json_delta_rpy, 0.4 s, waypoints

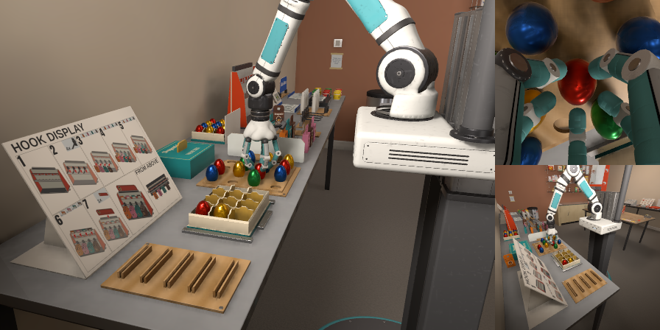R 455 -155 59, -1 0 -100, 2 100 0, 42, tips 0 -29 146, 28 -9 146, 17 23 147, -17 24 147, -28 -9 146. Base. Camera 170 1031 467, 25 -91 -32, -96 -27 1

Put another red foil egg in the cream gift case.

{"arm": {"position": {"x": 0.5, "y": -0.1, "z": -5.9}, "rotation": {"roll": -0.1, "pitch": -0.2, "yaw": 0.0}, "grip": 0.18, "thumb": {"thumb_x": 0.0, "thumb_y": 6.5, "thumb_z": 0.0}, "index": {"index_x": -7.3, "index_y": 2.2, "index_z": 0.1}, "middle": {"middle_x": -4.6, "middle_y": -6.2, "middle_z": 0.1}, "ring": {"ring_x": 4.6, "ring_y": -6.2, "ring_z": 0.1}, "little": {"little_x": 6.2, "little_y": 2.5, "little_z": 0.1}}}
